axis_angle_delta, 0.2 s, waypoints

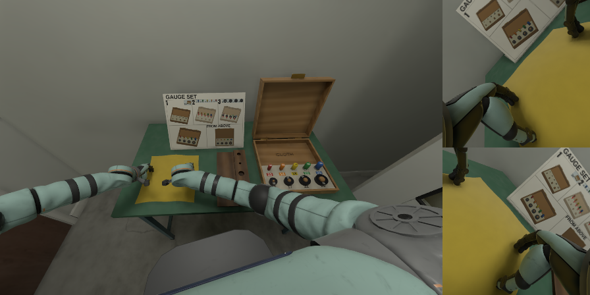R 466 40 12, 1 0 -100, 98 -22 1, 60, tips 13 3 104, 18 76 105, 3 76 105. L 509 233 12, 1 0 -100, -98 22 -1, 60, tips 13 -3 105, 18 -75 106, 3 -76 105. Base. Head -14 49. Camera 75 -18 658, 63 -16 -76, -25 -97 0

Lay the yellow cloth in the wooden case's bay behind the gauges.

right position: 0.0 0.0 -0.2; rotation: 0.45 0.88 0.12 0.3; gripper: 5.9; thumb: 0.0 0.2 0.0; index: 0.0 -0.1 0.0; middle: 0.1 -0.2 0.0
left position: 0.0 0.0 -0.3; rotation: 0.17 0.98 0.14 0.2; gripper: 4.7; thumb: 0.0 -1.0 0.0; index: 0.0 0.5 0.0; middle: 0.0 0.4 0.0
base: 0.0 0.0 0.0
